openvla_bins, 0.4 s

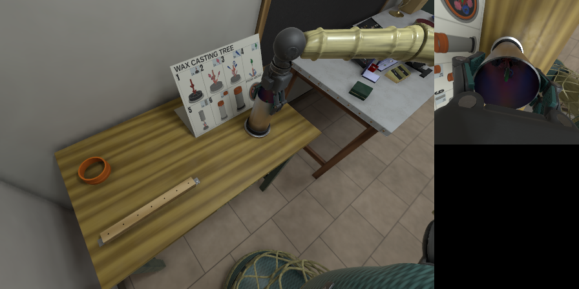R 190 -163 753, -7 52 85, 59 70 -39, 87. Base. Camera 707, 6 -53 -85

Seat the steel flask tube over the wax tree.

129 126 125 128 128 128 240 128 128 128
